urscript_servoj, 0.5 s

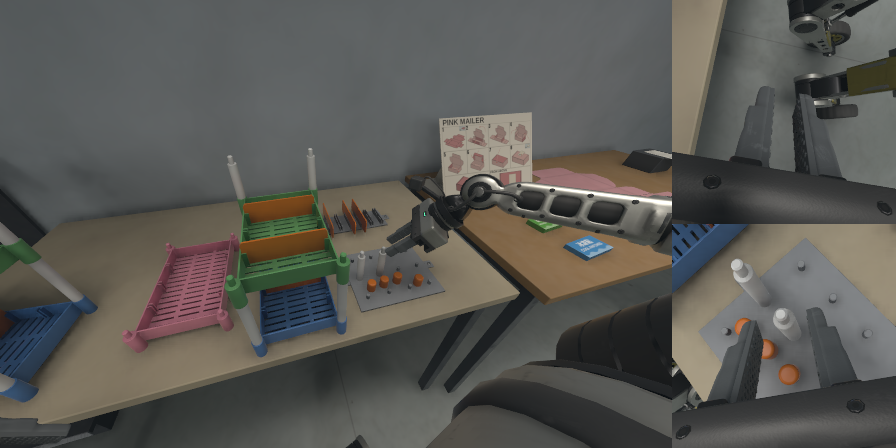R joints 104 102 -115 119 -75 47 -37, 384 -353 114, 46 45 -76, 70 -71 0, 34. L joints 85 79 -87 128 118 -70 118, 298 190 155, -15 -55 -82, -96 27 0, 16. Torso joints 343. Base. Head -30 37. Camera 115 -44 470, 69 -40 -61, -50 -86 0
servoj([1.8071, 1.7718, -1.9993, 2.0707, -1.3035, 0.8130, -0.6459]) # right
rq_move(177) # right
servoj([1.4889, 1.3785, -1.5218, 2.2411, 2.0650, -1.2297, 2.0664]) # left
rq_move(219) # left
set_torso([0.343])
set_base([0.000, 0.000, 0.0000])
set_head([-0.5275, 0.6502])

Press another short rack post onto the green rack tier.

servoj([1.7295, 1.6645, -2.0835, 2.0304, -1.3358, 0.6373, -0.6341]) # right
set_base([0.000, 0.000, -0.0002])
